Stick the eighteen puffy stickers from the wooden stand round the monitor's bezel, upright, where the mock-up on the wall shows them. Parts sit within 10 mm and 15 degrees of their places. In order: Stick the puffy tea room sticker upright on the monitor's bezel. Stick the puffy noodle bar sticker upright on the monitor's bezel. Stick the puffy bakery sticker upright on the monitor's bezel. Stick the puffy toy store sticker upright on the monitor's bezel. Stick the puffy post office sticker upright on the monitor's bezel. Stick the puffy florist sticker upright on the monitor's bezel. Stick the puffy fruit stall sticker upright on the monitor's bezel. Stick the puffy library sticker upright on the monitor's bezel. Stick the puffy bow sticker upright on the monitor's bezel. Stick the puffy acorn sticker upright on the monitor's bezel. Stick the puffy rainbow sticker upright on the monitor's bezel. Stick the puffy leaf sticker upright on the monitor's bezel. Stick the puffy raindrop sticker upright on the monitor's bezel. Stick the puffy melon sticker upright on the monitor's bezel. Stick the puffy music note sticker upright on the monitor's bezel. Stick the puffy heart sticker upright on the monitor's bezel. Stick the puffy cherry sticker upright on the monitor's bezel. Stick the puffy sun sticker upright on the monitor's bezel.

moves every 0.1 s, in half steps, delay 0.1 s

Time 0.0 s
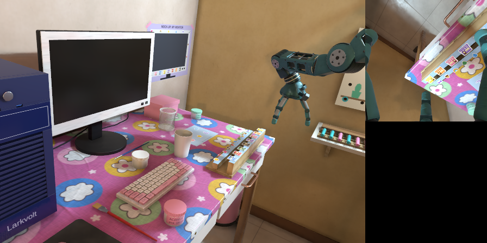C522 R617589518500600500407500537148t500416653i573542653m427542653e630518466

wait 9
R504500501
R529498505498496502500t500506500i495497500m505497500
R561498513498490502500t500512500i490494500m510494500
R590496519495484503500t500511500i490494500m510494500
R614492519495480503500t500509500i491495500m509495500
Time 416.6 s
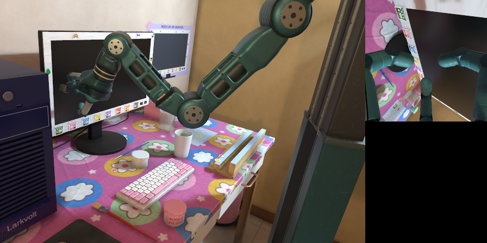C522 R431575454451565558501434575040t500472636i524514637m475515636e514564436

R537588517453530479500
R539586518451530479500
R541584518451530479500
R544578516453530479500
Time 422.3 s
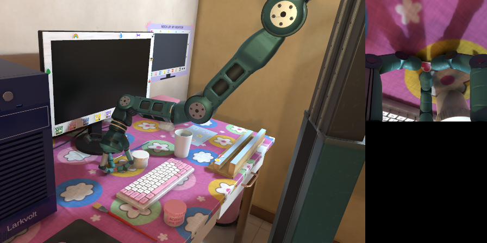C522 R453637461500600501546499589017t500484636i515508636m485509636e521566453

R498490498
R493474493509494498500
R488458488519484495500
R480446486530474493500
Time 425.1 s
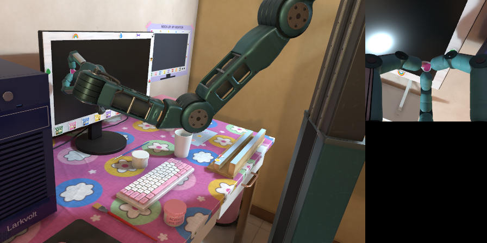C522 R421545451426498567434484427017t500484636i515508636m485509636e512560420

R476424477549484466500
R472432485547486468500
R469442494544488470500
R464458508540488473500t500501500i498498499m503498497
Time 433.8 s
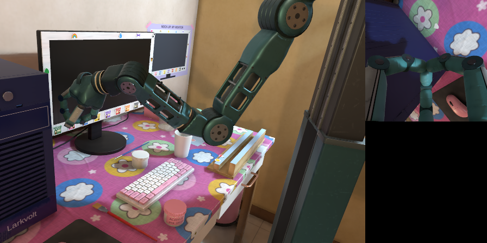C522 R429581423449585511581552472000t500492637i507504637m493504637e529571427

R495522471507480485500
R497512483503488493500
hold
hold
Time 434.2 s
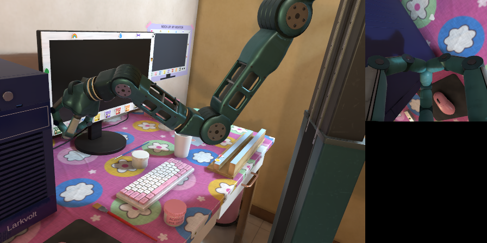C522 R428584419454588510587547482000t500492637i507504637m493504637e527571426

hold
hold
R500510500e500510500
R500526500e500526500
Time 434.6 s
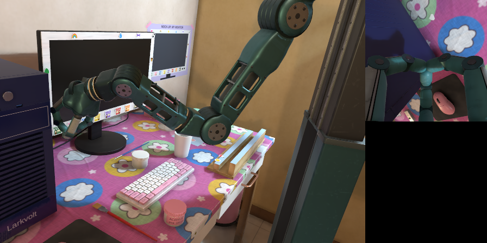C522 R428585419454588509586547482000t500492637i507504637m493504637e527571426

R500540500e500538500
R500546500e500542500
R500544500e500542500
R500534500e496540499
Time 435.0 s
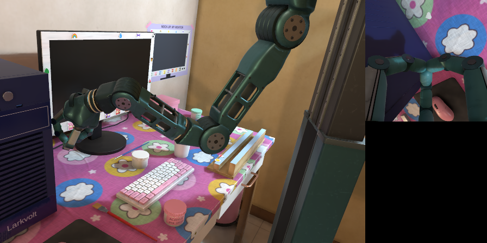C522 R428595419454588510586547482000t500492637i507504637m493504637e528580427

R500516500e496524499
hold
hold
hold
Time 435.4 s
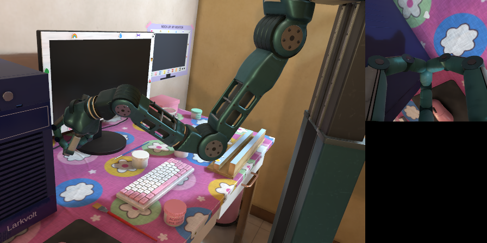C522 R428597419454588509586547482000t500492637i507504637m493504637e527583426

hold
Ri497498498m503498498
Rt500506500i498499501m502499500
Rt500520504i498499512m502499512
Rt500533502i507504521m493504521
Rt500538495i505503518m495503518
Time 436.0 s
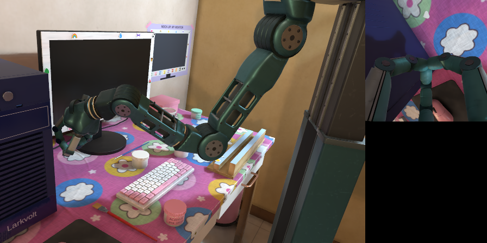C522 R428597419454588510586547482004t500503648i512507652m488507652e527583426

Rt500531488i503502510m497502510
Rt500512494
Rt500504498i498499500m502499500
Rt500498502i497498498m503498498
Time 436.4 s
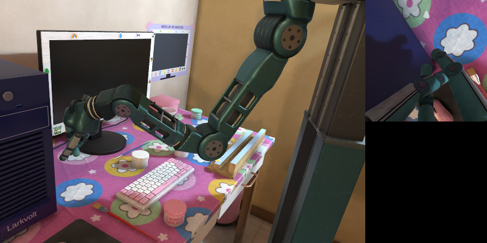C522 R428597419454588510586547482029t500533637i515509661m485509662e527583426

Rt500493505i495497488m504498488
Rt500477513i496497470m501499470
Rt500474512i506503457m496502458
Ri510506466m492505468
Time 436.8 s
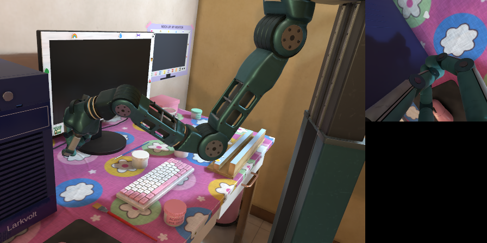C522 R428597419454588510586547482018t500525640i511506636m488507636e527583426

Rt500481510m496502478
Rt500489506i503502494m497502493
Rt500493503i501501497m498501496
hold
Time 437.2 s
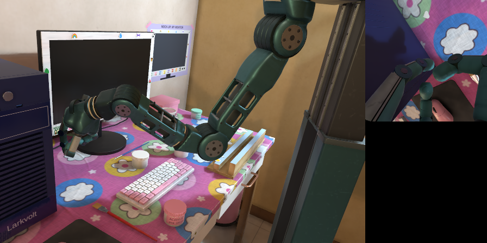C522 R428597419454588510586547482012t500504651i517510615m483510615e527583426

R493508505
R481516513
R465526522
R454538528
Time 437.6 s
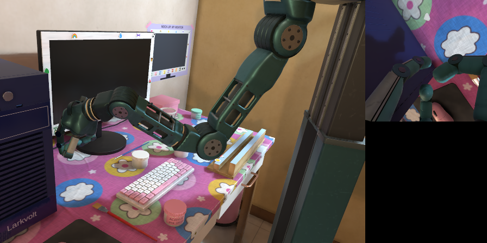C522 R424600421454588510586547482010t500500653i517510613m483510613e525582427

R463554524
R481566513
R495572505
R498568502
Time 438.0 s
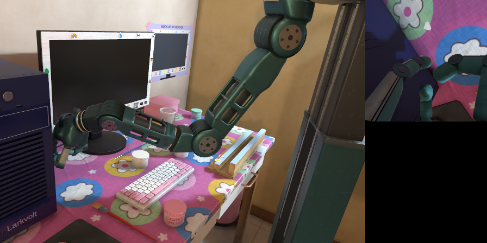C522 R419614425454588510587547482010t500500653i517510613m483510613e524582429

R498544502
hold
R500502502
hold
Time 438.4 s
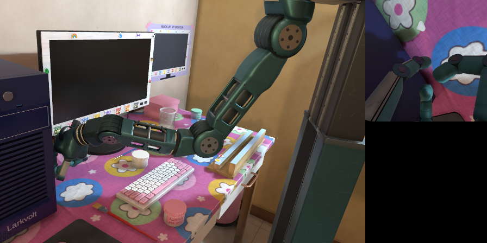C522 R418619425454588509586547482010t500500653i517510613m483510613e525582429

R500502500
R496520501
R491544504
R482550511
R470542517
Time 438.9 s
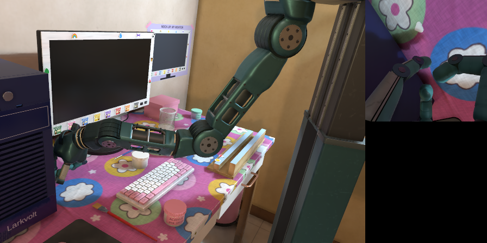C522 R417626426454588510586547482010t500500653i517510613m483510613e523581429

R464530520
R461520523
R461512523
R463504524
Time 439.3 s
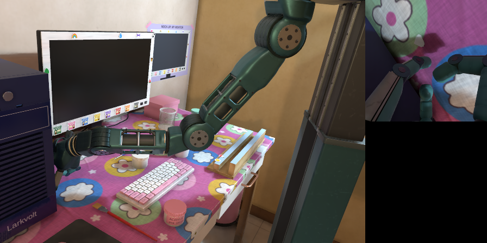C522 R409632430454588510586547482010t500500653i517510613m483510613e514576431

R477500516
R491500506
hold
hold
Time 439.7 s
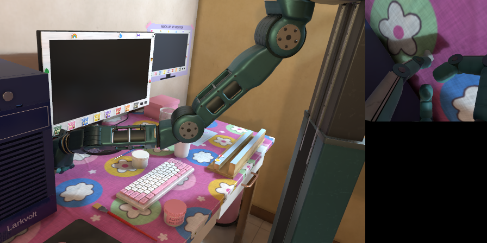C522 R405632433454588509586547482010t500500653i517510613m483510613e510573431

R504502501
R506506499
R506506499
hold
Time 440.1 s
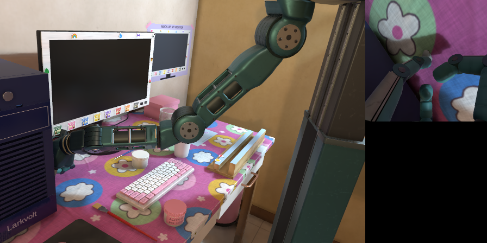C522 R406633433454588510586547482010t500500653i517510613m483510613e511574431

R502502500
hold
hold
hold
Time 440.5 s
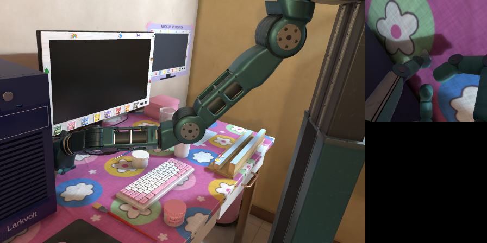C522 R406633433454588510586547482010t500500653i517510613m483510613e511574431

R502498500
R502492500
R502484500
R507478497
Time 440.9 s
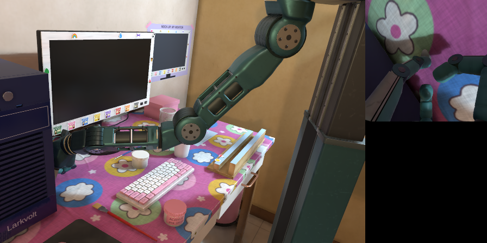C522 R406631433454588510586547482010t500500653i517510613m483510613e512575431

R516474489
R528470481
R537470474
R542476473
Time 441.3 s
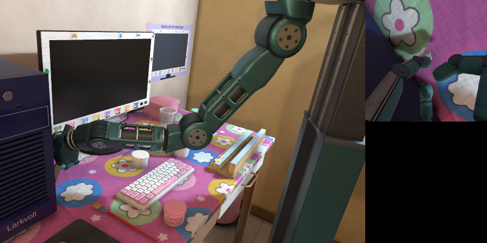C522 R412625429454588510586547482010t500500653i517510613m483510613e519579430

R528486483
R509496494
hold
hold
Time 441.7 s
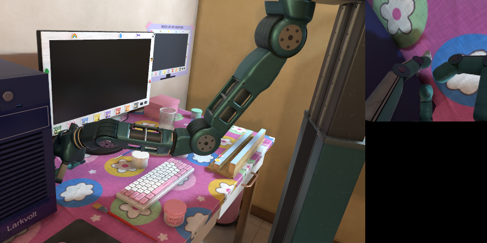C522 R416624427454588510586547482010t500500653i517510613m483510613e523581430

hold
hold
R504494499
R507486495
R512478492
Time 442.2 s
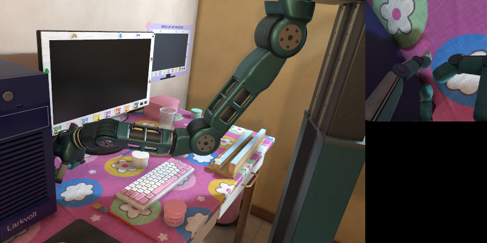C522 R416623427454588510586547482010t500500653i517510613m483510613e523582430

R514472492500502498500
R519470497497506495500
R524468502496512491500
R535464509493518484500
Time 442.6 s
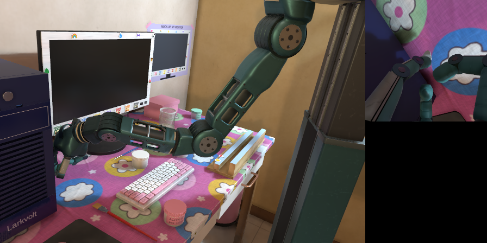C522 R420617426456589510587545479010t500500653i517510613m483510613e524582429

R543456512490522480500
R547454521488526477500
R547456531488528475500
R545462543489528473500
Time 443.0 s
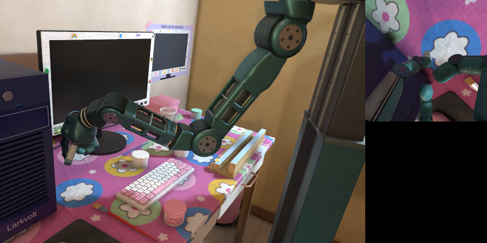C522 R430608429471595509587530461010t500500653i517510613m483510613e522581429

R539468554487526473500
R537474562487526473500
R536480568486524475500
R538486568486522477500
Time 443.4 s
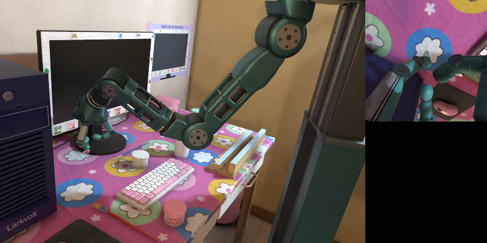C522 R439601441491600503581509442010t500500653i517510613m483510613e515577434

R538488570486522477500
R538494570484520477500
R540500570482518476500
R540510568480516474500
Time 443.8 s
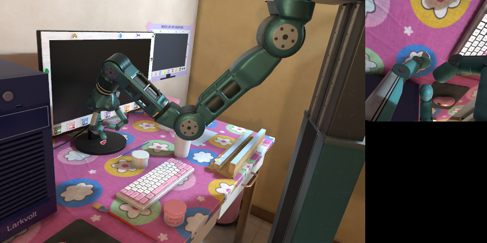C522 R448599456507599491571488430010t500500653i517510613m483510613e512574444

R539518566478514476500
R542528559476512475500
R545534553476512477500
R547536545477512481500
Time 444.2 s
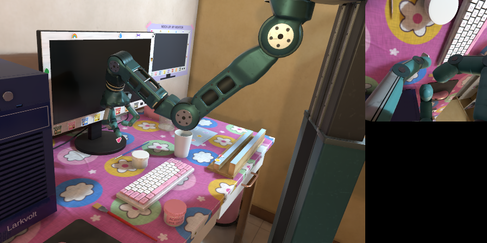C522 R458604469524593472559463428010t500500653i517510613m483510613e511572455

R548538537479510484500
R546536527484508487500
R541532520487508492500
R532526514491508494500
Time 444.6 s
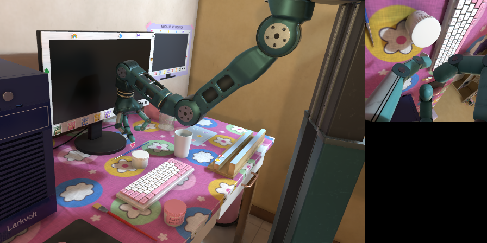C522 R468612476531585457548447431010t500500653i517510613m483510613e516573461

R522520510493506497500
R511510504
R504504501
hold
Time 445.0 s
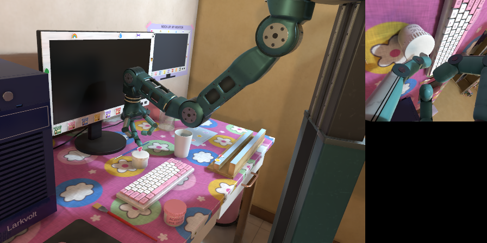C522 R472615477531582451545442432010t500500653i517510613m483510613e518574462

hold
hold
hold
hold
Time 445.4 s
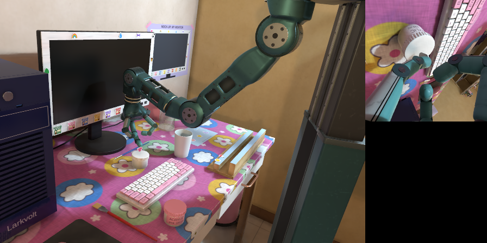C522 R472615477531582452545442432010t500500653i517510613m483510613e518574462

hold
hold
hold
hold
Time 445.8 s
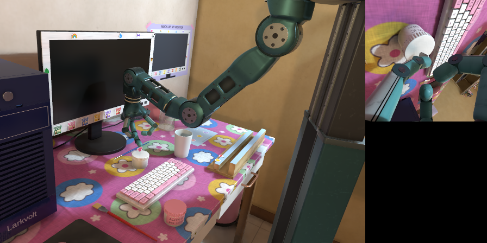C522 R472615477531582452545443432010t500500653i517510613m483510613e518574462

hold
hold
R502504498
R503510496
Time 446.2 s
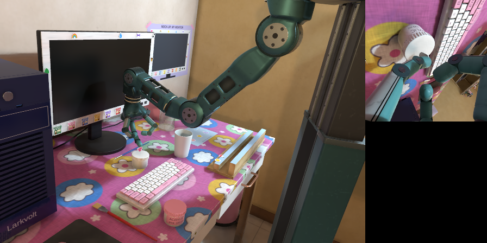C522 R472615477531582452545443432010t500500653i517510613m483510613e518574462

R500510498
R498508500
R497506506
R494504509
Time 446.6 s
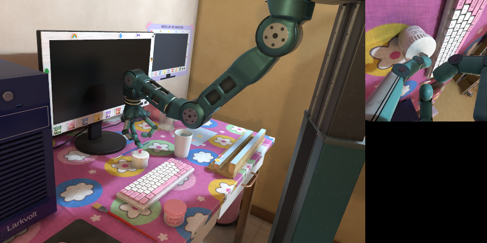C522 R472617477531582452545442432010t500500652i517510613m483510613e518575462

R494504511
R492504511
R492506513
R492506513
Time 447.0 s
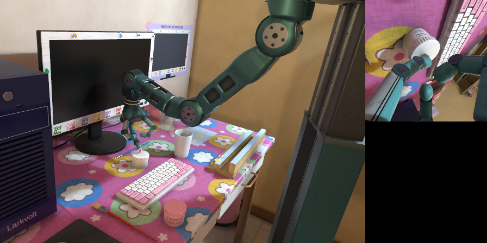C522 R471618479531582452545442432010t500501652i517510613m483510613e517573464

R494506511
R494506509
R494508509
R494508509
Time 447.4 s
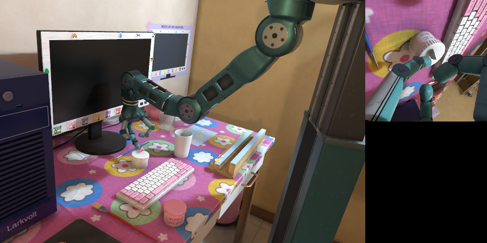C522 R469620482531582452545442432010t500501652i517510613m483510613e515571465

R497506506
hold
hold
hold
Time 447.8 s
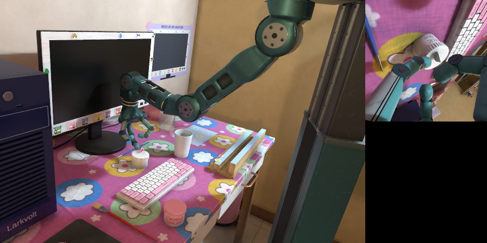C522 R469621483531582452545443432010t500501652i517510613m483510613e515571465

R498494500
R498488502
R497480504508506501500
R500476502514512503500
R503474496519518506500
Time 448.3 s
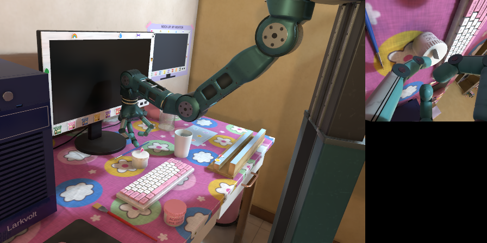C522 R468618483529584454543446428010t500501652i517510613m483510613e515572464

R505472493525522509500
R508474489527522509500
R510478490527524507500
R510484490527524507500
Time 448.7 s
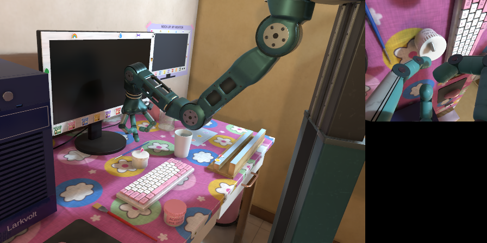C522 R469612482517593467533463413010t500501652i517510613m483510613e520577458

R508488489527524507500
R508494489527524509500
R508498489525522509500
R506500491523520506500
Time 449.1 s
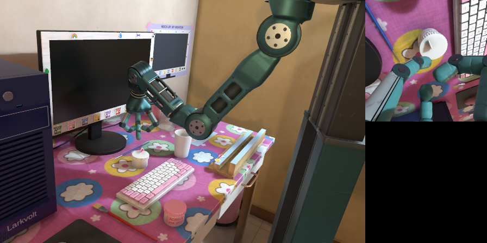C522 R471610480506599485518484403010t500501652i517510613m483510613e525582451

R505500493521518506500
R503500494515514505500
R503500496512510502500
hold
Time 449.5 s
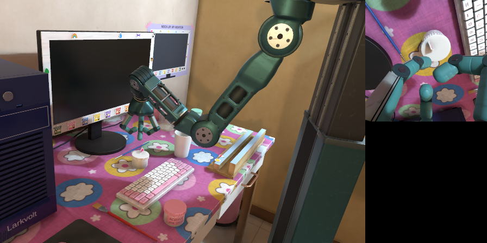C522 R471610479500600498506498400010t500501652i517510613m483510613e528584447

hold
hold
Rt500495502i501501504m499501504
Rt500476507i509505521m491505521
Rt500445507i530517537m470517537
